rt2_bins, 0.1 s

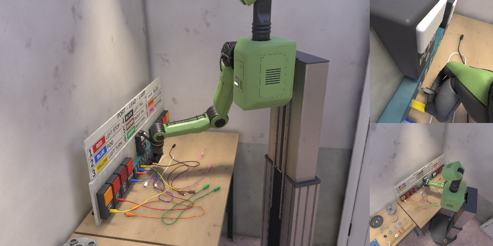R 446 -380 38, 44 17 -88, -42 -83 -37, 1, tips 18 35 106, 18 57 109, 7 45 61, -11 44 55. Base. Camera 595 1093 877, -21 -90 -39, -97 25 -4

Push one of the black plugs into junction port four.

0 130 127 128 128 128 128 255 128 128 128 128 128 128 128 128 128 128 128 128 128 128 128
